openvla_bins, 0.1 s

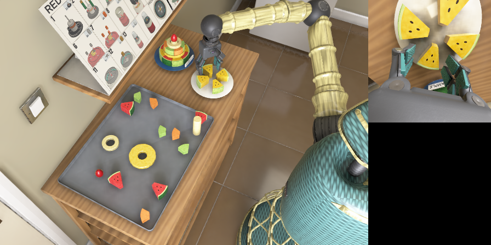R 106 -246 1505, 0 54 84, -94 29 -19, 72. Camera 2036, 1 -54 -84

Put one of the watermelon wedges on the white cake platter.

128 124 122 128 127 127 164
